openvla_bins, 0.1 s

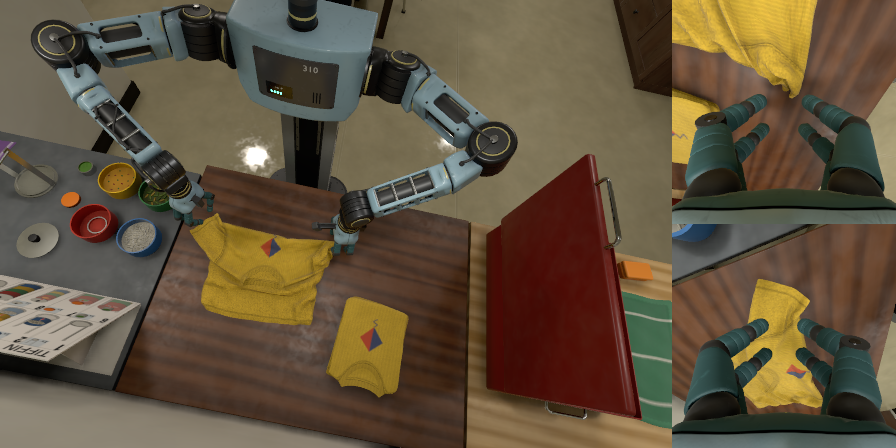R -390 -34 916, -3 39 92, 46 -81 36, 29, tips 19 -23 130, 19 22 130, -19 21 130, -19 -22 130. L 10 47 926, -17 36 92, -6 -93 36, 35, tips 18 26 131, 19 -26 131, -19 -25 131, -19 25 131. Base. Camera 1783, 10 -38 -92

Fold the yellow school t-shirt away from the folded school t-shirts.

127 134 129 128 130 136 82 128 128 128 128 128 128 128 128 128 128 128 128 125 132 131 129 127 116 83 128 128 128 128 128 128 128 128 128 128 128 128 128 128 128
